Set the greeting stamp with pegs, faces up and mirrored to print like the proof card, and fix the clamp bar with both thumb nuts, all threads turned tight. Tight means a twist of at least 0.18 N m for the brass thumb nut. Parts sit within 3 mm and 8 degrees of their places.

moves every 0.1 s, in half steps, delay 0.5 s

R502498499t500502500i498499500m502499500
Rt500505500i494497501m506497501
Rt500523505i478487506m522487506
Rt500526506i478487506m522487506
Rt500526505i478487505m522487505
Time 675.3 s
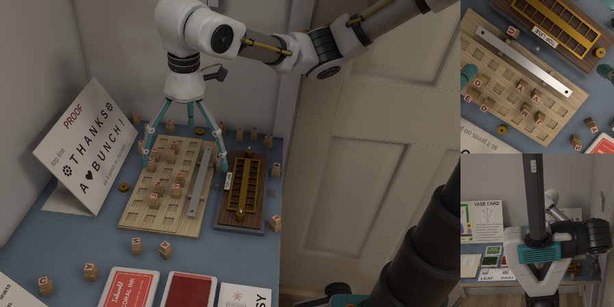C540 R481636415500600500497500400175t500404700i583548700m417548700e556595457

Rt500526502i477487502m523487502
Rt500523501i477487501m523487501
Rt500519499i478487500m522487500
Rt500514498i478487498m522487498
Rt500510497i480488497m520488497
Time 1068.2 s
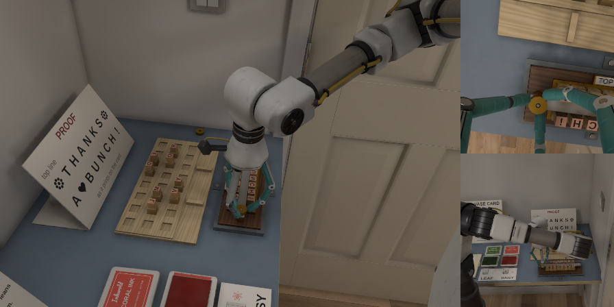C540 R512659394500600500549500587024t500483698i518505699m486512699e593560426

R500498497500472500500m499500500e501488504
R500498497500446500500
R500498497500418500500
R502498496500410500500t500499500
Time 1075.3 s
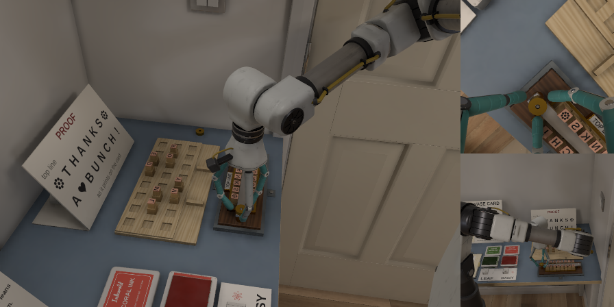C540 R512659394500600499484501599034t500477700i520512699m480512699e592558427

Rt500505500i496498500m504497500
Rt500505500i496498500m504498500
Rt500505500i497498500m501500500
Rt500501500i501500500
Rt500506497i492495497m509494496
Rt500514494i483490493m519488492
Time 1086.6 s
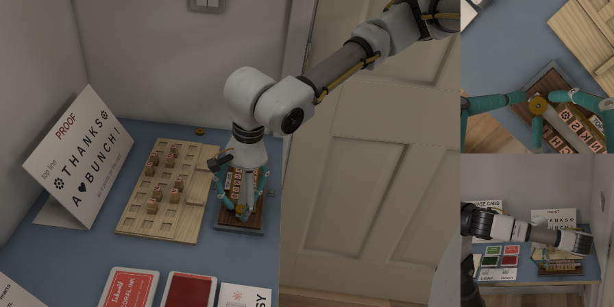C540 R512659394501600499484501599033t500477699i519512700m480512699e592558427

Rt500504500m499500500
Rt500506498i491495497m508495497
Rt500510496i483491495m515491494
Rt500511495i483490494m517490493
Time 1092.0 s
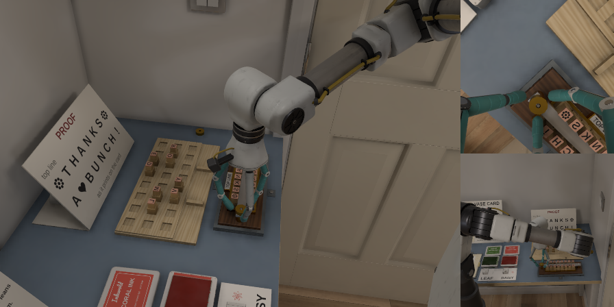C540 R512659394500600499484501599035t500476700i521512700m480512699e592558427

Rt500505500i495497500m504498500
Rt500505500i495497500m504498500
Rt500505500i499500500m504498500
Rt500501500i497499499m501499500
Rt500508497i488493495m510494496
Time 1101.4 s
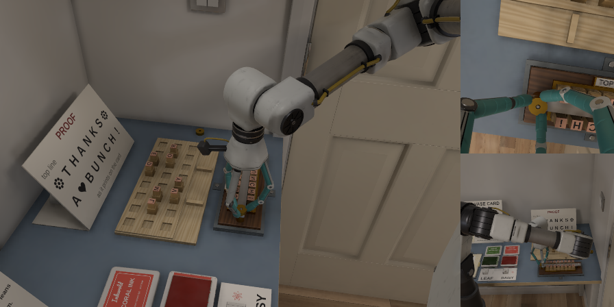C540 R512659394500600499549501587018t500486698i515502699m489513699e593560426

Rt500499500i500503500m497500500
Rt500499500i500503499m497500500
R502498499t500498500i500503500m497501500
Rt500493500i504508499m494501500
Rt500493501i504510500m494499500
Rt500496501i503509500m495498500
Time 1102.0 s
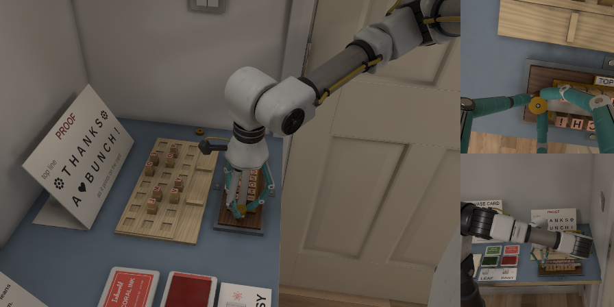C540 R512659394500600499549501587022t500484698i518501700m489514699e594560426

Ri500503500m497498500
R500498497502490499500i500503500
R500498497502472499500i500503501
R500498497500446500500i500503501
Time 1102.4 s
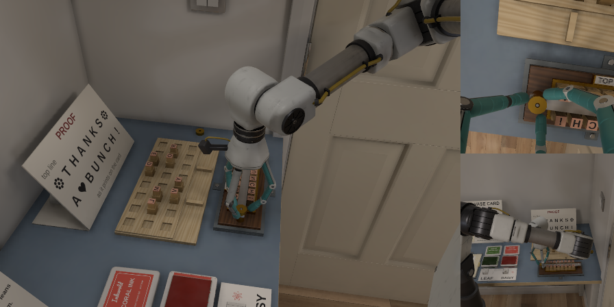C540 R512659394500600499550501587033t500477699i521509699m483514699e594559426

R500498497500418500500
R500498497500410500500
R500498497500420500500i500499500e497486505
R500496497500444500500
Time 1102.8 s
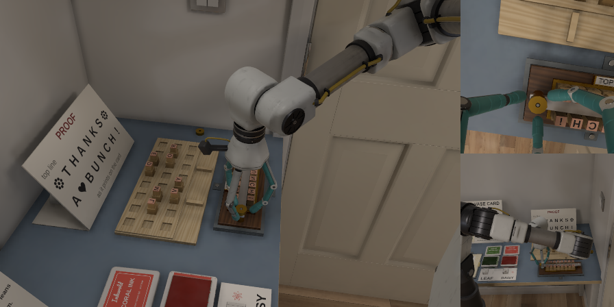C540 R512659394500600500547500588034t500476700i521511699m480512699e594560426

R500496497500470500500
hold
hold
hold
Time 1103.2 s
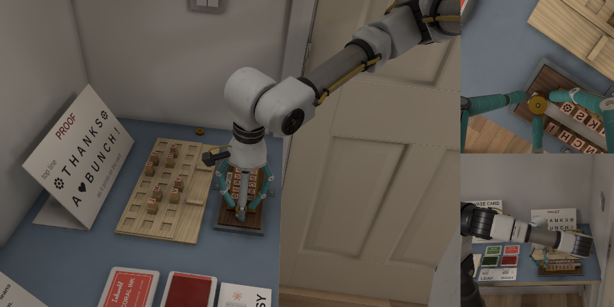C540 R512659394500600500502500600035t500476700i521513700m480512699e593559427

Rt500503500i497498500m502498500
Rt500505500i495497500m504497500
Rt500505500i495497500
Rt500505500i495497500m504498500
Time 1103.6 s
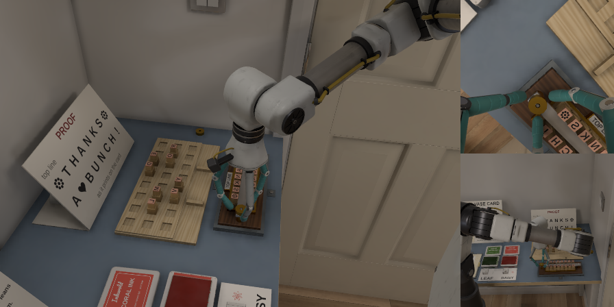C540 R512659394500600500484500599035t500476700i521513700m480512699e592558427

Rt500505500i495497500m504498500
Rt500505500i495497500m504498500
Rt500502500i497498499m501499500
Rt500509497i488493495m511494496
Rt500516493i478487490m520488491
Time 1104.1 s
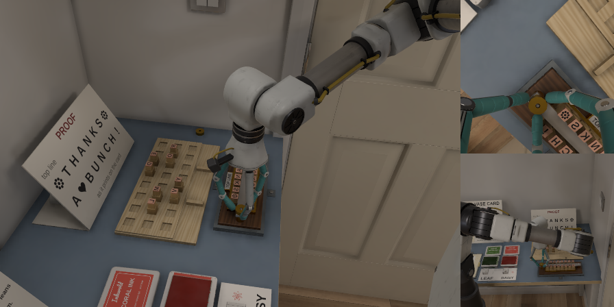C540 R512659394500600500484500599025t500482700i516510700m483510699e592558427

Rt500521491i473484487m526485488
R502498499
Rm525487489
Rt500519493
R502498499500508500500
R502498499500516500500
R500498497500524500500
R499496498500524500500
R499496498500526500500
R499496498500524500500i471487487m522485490
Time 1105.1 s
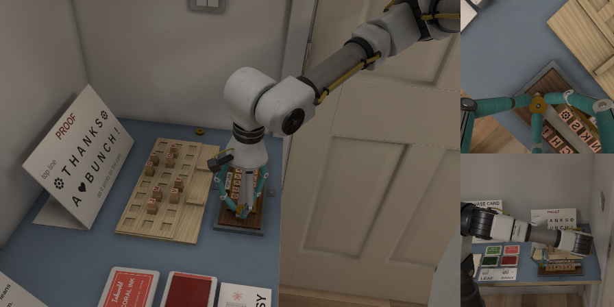C540 R512659394500600500484500599019t500485699i514508700m486507699e592558427

R502498499500526500500
R502498499500526500500i469489487m520484490
R502498499502526499500
R502496499502524499500
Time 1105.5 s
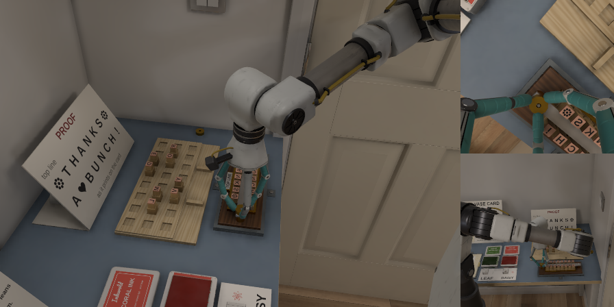C540 R512659394500600499495501600019t500485699i516507700m488509698e592558427

R502496499500524500500i469492488m520481490
R502496499500524500500
R502496499500526500500i468494488m519479490
R502498499500526500500i468496488m519478490
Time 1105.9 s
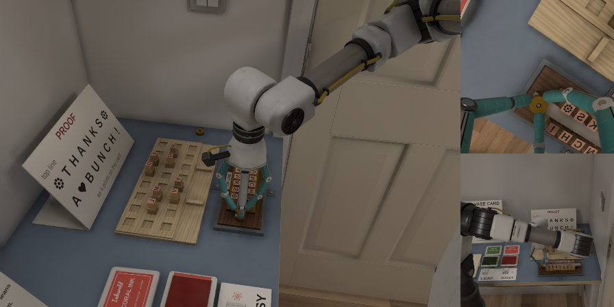C540 R512659394500600499510501599019t500485699i516506699m488510698e593559427

R502498499500526500500
R503498497500526500500t501519493i467498488m518476489
R503496497502526499500t501519493i467499488m517474489
R503496497502524499500t501519493i466501488
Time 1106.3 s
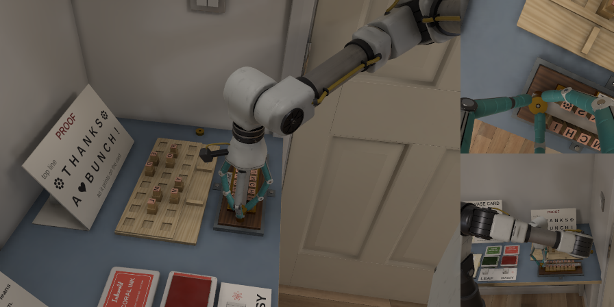C540 R512659394500600499525501597018t500485699i516504699m489511699e593559427

Ri465502488m516472489e503492503
R503498497500510500500i465504488m515471489
Rt501519494m515469489
Rt501519493m514468488
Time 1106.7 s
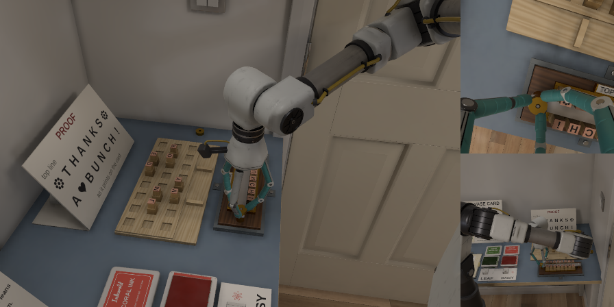C540 R512659394500600499541501591018t500486698i515503699m489512699e593560426

hold
R503498497500498500500t501514495i476497491m516481491
R505498496500482500500t500505499i491501498m504492498
R503496497500464500500t500499500i500501500m499500500
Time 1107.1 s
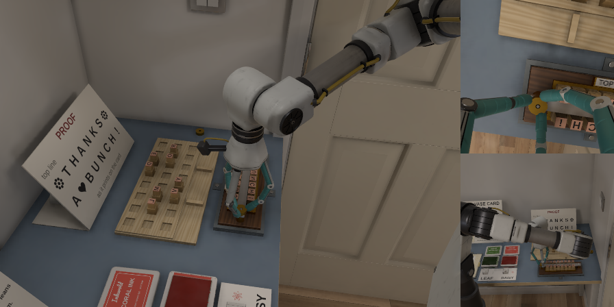C540 R512659394500600499549501587018t500486698i515502699m489513699e593560427

R503496497500452500500t500499500i501502500m498500500
R503494497500448500500t500498500i501502500m498501500
R503488497500456500500t500498500i501502500m498501500
R500482497500466500500t500495500i504504500m495502500
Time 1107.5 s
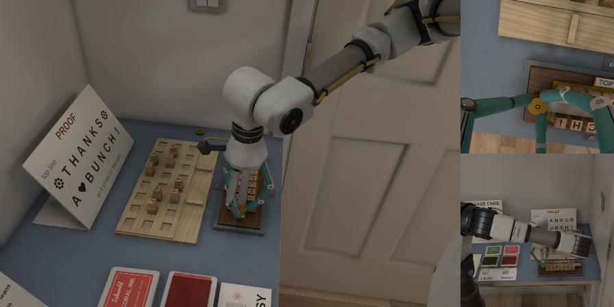C540 R512659394500600499548501588018t500485698i515501699m489513699e593559427

R500476497500480500500t500493500i504507500m494500501
R500472497t500496500i503507500m495499500
R500468497i500504500m497498500
R500468497i499502500m498498500
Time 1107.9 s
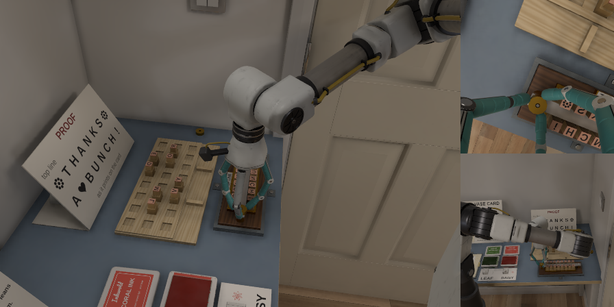C540 R512659394500600499522501598024t500482699i518504699m487514699e593559427

R502476496
hold
hold
hold
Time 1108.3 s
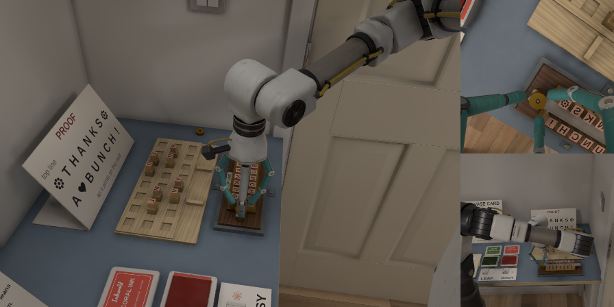C540 R512655394500600499510501600035t500476699i522511700m481514699e593557427

R493488511503490500500i499499500m501499500
R488480529503478500500i499500500m500499500
R478480563504456499500
R470488591506436498500e494474508
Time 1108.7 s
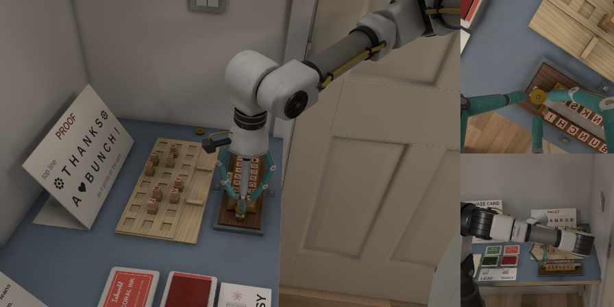C540 R512652394500600499510501600035t500477699i521512700m480512699e594556428

R462494619507418496500m500501500e485478507
R457496631507408496500e478476508
R453496637507402496500e475488505
R453496637509400495500e467492504
R455496638509400492500e459494504
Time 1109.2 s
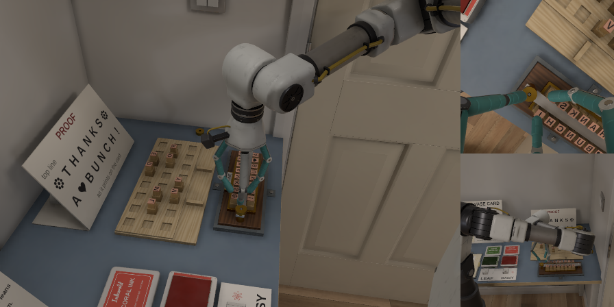C540 R510649402500600501493499600034t500477699i520512699m480511699e593553428

R455498638509402492500e450496503
R453498639508402491500e443498501
R453498639509402489500e436498499
R455496638510400487500
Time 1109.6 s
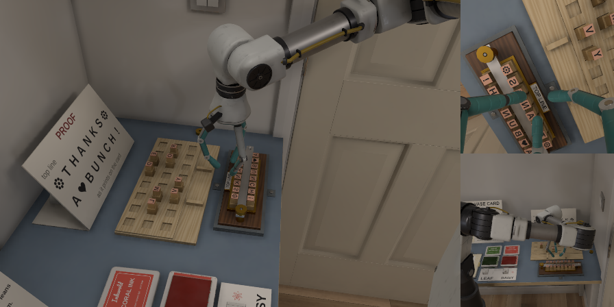C540 R503649422501600505448497585034t500477699i520512699m480512699e590550429

R456498634510402487500
R461510617508416488500
R470526594507432489500
R481546555505458493500
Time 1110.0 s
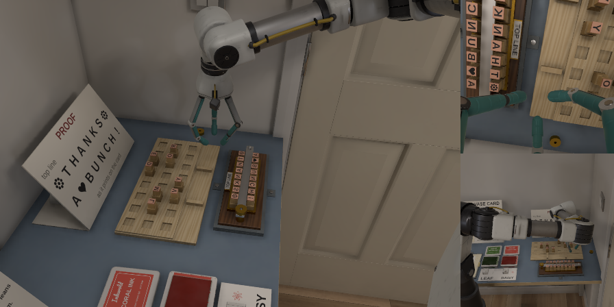C540 R494649451502599510406498534034t500477699i520512699m480512699e578549430

R492556525505478496500
R498558504
R502550499
R502532496
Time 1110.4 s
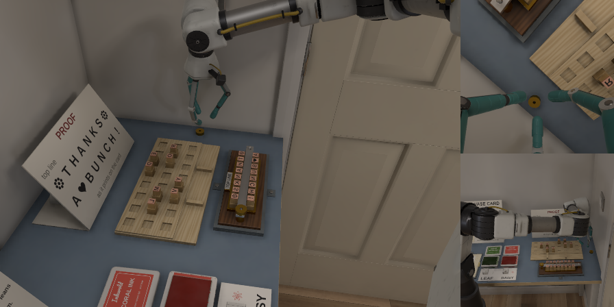C540 R486650474502599515402505479034t500477699i520512699m480512699e564551428

R502514496
hold
hold
hold
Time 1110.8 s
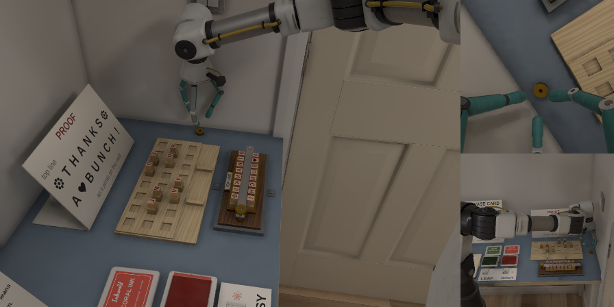C540 R484660480503599517406508466034t500477699i520512699m480512699e558556425

hold
hold
hold
R502494496
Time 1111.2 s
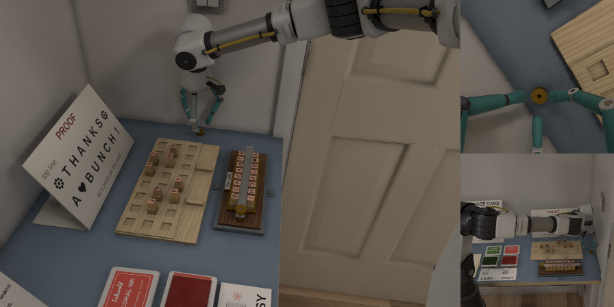C540 R484664480502598517406508466034t500477699i520512699m480512699e558557425

hold
hold
R502496496
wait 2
Rt500503501i497498501m503498501
hold
Rt500503501i497498501m503498501
Rt500503502i496497501m504497501
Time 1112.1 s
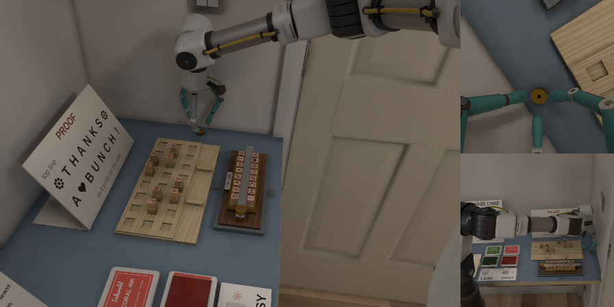C540 R484663480502598517406508466034t500477699i520512699m480512699e558557425

Rt500504501i495497500m504497500
Rt500505500i495497500m505497500
Rt500507499i494496499m506497499
Rt500507499i494496499m506497499
Rt500506499i494497499m506497499
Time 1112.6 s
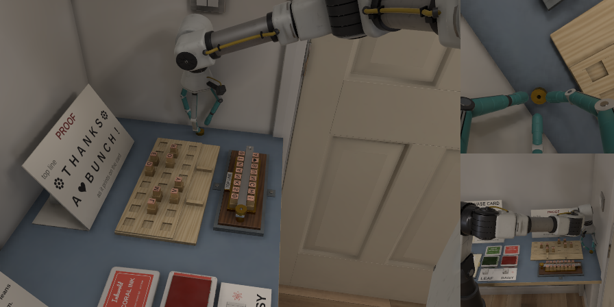C540 R484663480502598517406508466027t500480700i517510701m483510700e558557425

Rt500505499
hold
Rm501499500
Rt500501500
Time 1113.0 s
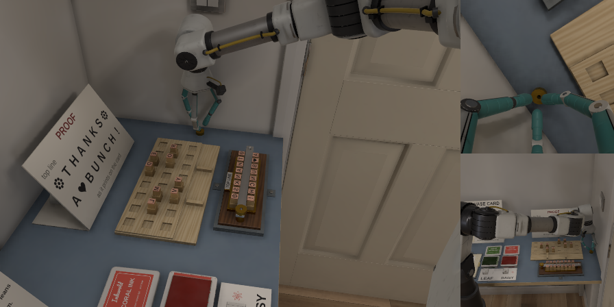C540 R484663480502598517406508466010t500488700i509505700m490506700e558557425

R502498496
R502508499
R503518500
R503520500
R500516497
R503508497
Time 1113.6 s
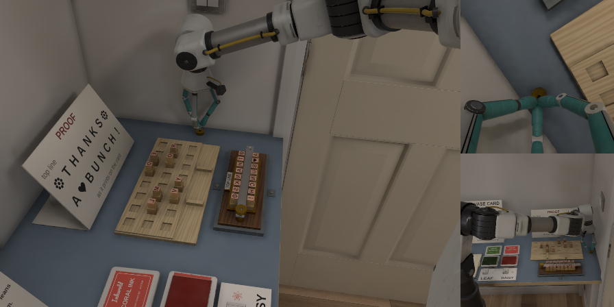C540 R484663480502598517406508466001t500493700i506504700m494504700e558557425

R503502495
R513500491
R522500486498500501500e521496509
R533500483497500500500i501499501e530490511
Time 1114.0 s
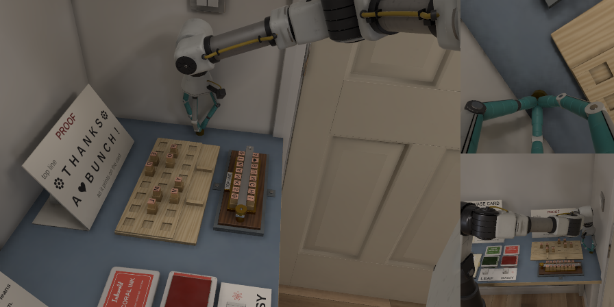C540 R485667480502598517406508466001t500493700i506504700m494504700e557559424

R539500480496500501500i503498502
R539500478i504498502
R540500476494500500500i506497502
R540500476i508497502
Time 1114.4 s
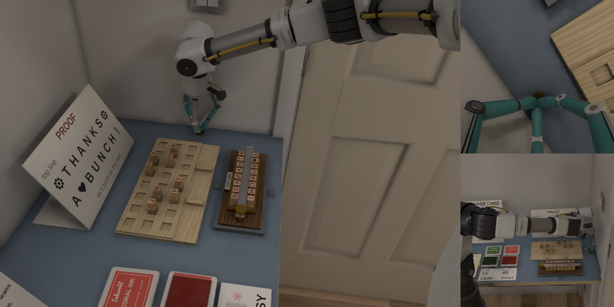C540 R485667479502598517406508466001t500493700i504504699m493503700e557559424

R542500478494500500500i509498502
R540502476494500500500i508499501
R540502476
R539502478494500500500i505501500
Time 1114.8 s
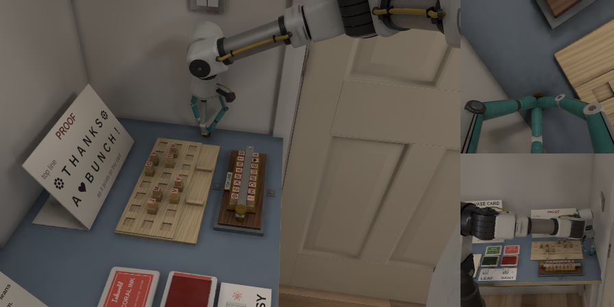C540 R492667476501599515406506466001t500493700i504503700m493503700e566557427

R539500478i504501501
R539500478494500500500i503502502
R540500476496500501500i500502502m501499499
R540500476496500501500i498502501m502499499
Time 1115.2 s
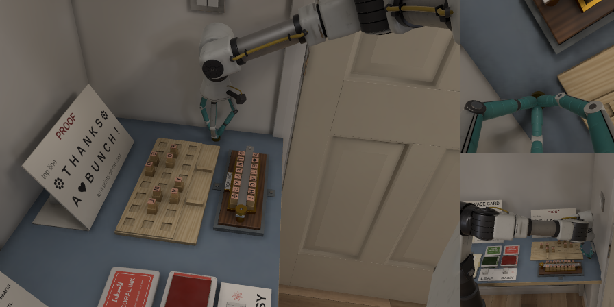C540 R498667473501599513406506466002t500493700i506502699m494503700e573556428

R540502476494500500500i498500502m501500500
R539502478i500498501
R536500480494500500500i502496501
R527502485i506495501
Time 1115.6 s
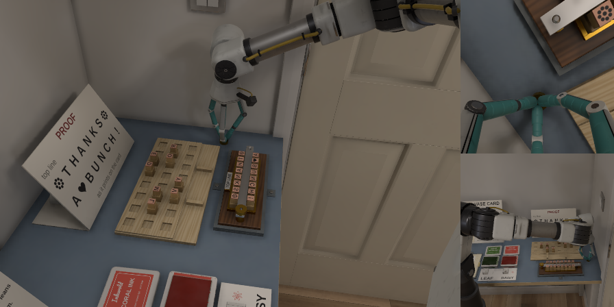C540 R504667470501599510406505465002t500493700i507504699m494503700e578554429

Ri508496500
Rm502500499
hold
Ri505500500m502500499
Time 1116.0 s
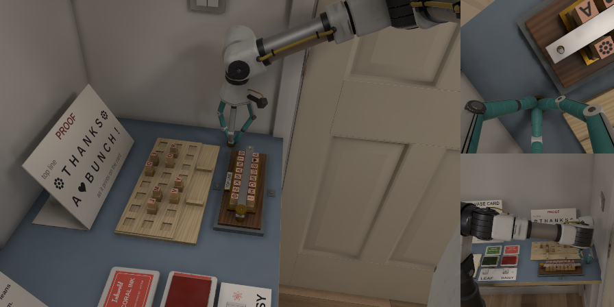C540 R510667466500600508406503465001t500493700i503504700m492503700e586553429

Ri503500501
Ri501500500m501500500
R502498496t500499500i499500500m499500500
R502488496t500498500i500501500m498501500
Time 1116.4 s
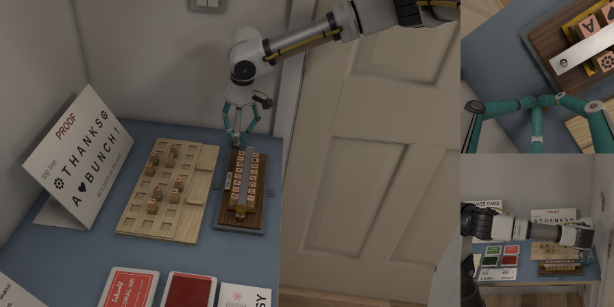C540 R512668465500600506406503465002t500493700i507501699m494503699e588552429

R500478497t500497500i502501500m497501500
R500466497t500495500i504503501m495502501
R500464497t500491500i508506501m492505501
R500472497t500487500i512509501m488507500
Ri509507501
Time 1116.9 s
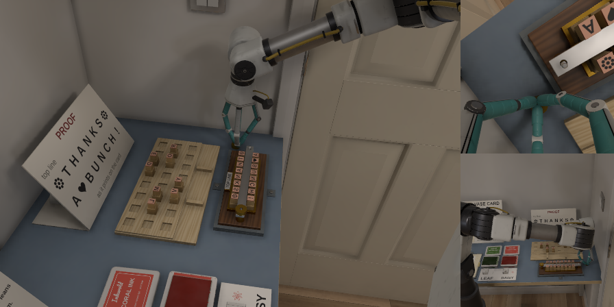C540 R512667465501600506406503465003t500492700i507502698m494504699e588552429

Ri505504500
hold
hold
R500486497500484500500t500498500i502502500m498501500e497490503
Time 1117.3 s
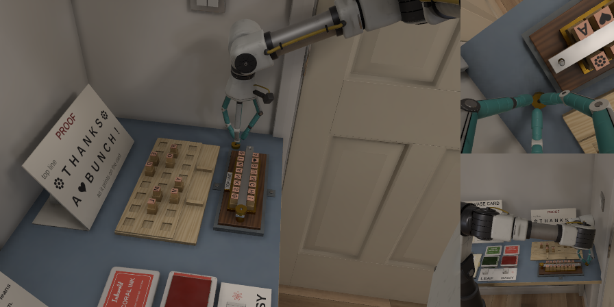C540 R512663465500600506406503465017t500484700i513506699m487507700e590551429

R499476498499466498500t500497500i503502500m497502500
R498474501496436498500
R498484501493414495500m499501500
R498496501492398496500
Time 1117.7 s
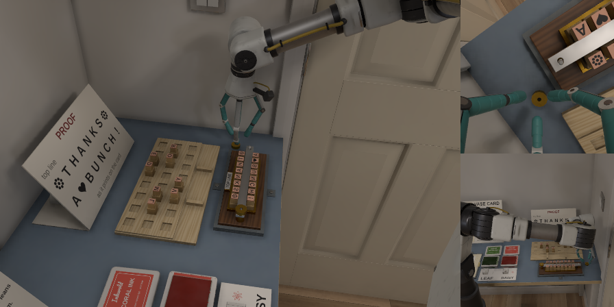C540 R512662465501600506406503465034t500476700i520511700m480512699e590550430

R496508498493398498500
R496522498494420500500
R499530498497448500500
R502524499
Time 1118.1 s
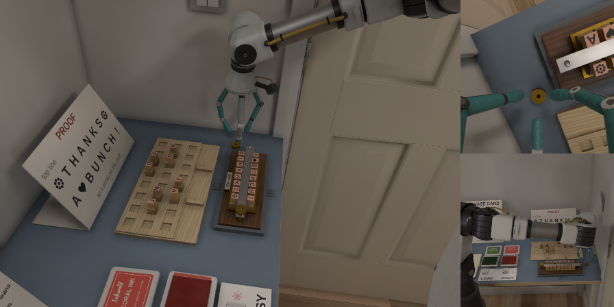C540 R512659465500600504422503437040t500473700i523513700m477513699e590548430

R500510497500490500500
R500500497
hold
hold
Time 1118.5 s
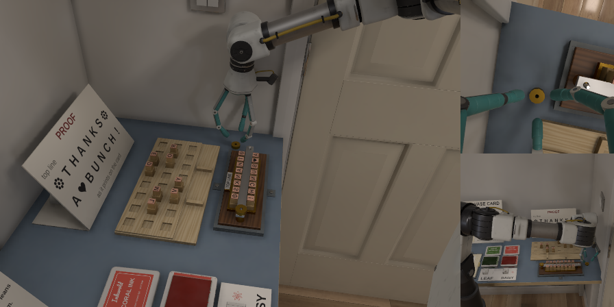C540 R511662465500600500463500407041t500473700i523513700m477513699e587549430

R500508497t500504500i497499500m502499500
R500520497t500505500i496497500m504497500
R500530497e482512497
R500528497t500505499i494497499m506497499
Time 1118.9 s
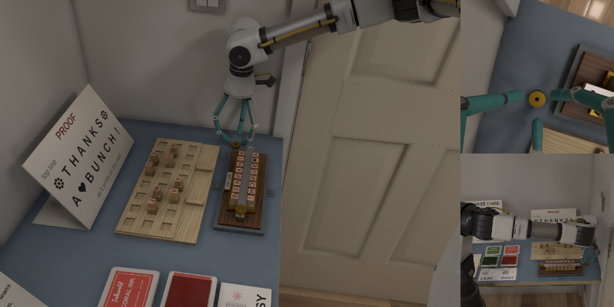C540 R511664465500600500467500406041t500473700i523513700m477513699e586550430

R503518497t500501500i499500500m501500500
hold
R502500496t500498500
hold
hold
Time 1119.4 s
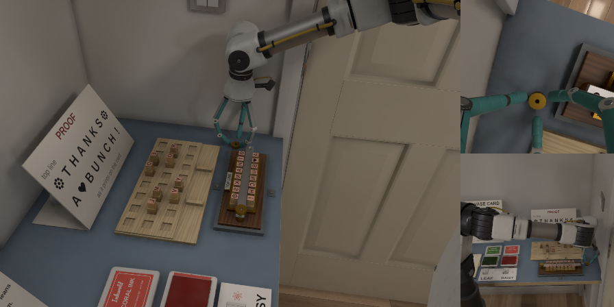C540 R511667466500600500467500406032t500478700i520511700m480511699e585552429

Rt500503500i498499500m502499500
Rt500505500i496498500m504498500
hold
Rt500505500i496498500m504498500
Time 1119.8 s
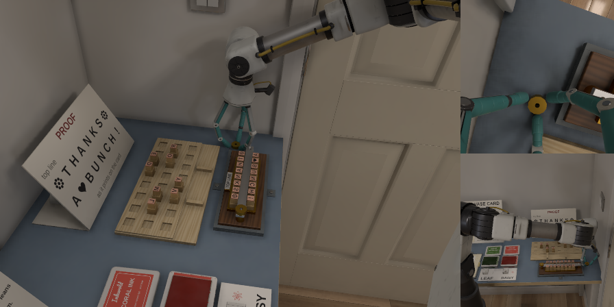C540 R511670466500600500467500406029t500479699i518510699m482511699e584552429

Rt500499500i496498500m504498500
Rt500504498i495497498m505497498
Rt500509496i488493495m512493495
Rt500515495i483490493m517490493
hold
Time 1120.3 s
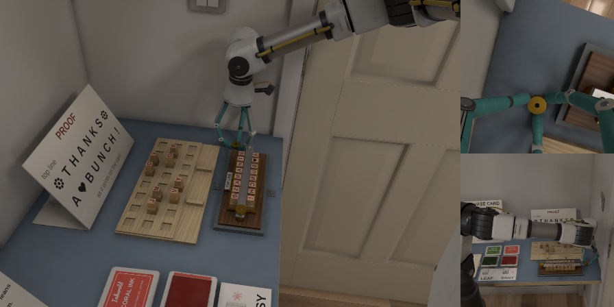C540 R511670465500600500467500406023t500483700i515509700m484510700e584552429

Ri485490494m515490494
hold
hold
R500472497
R500444497
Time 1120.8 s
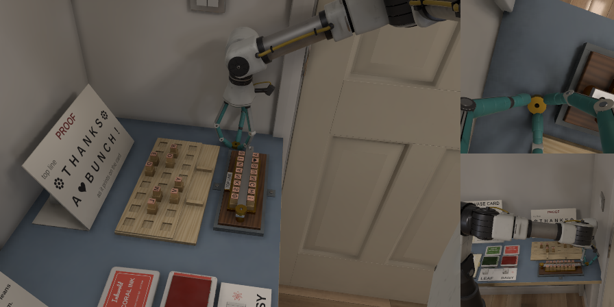C540 R511670465500600500467500406019t500484698i513509699m486509699e584552429

R500410497
R503394495500490500500
R509404482500458500500
R516430466499422498500
R521460453499394498500e534476500
R521480451499382498500e528482500
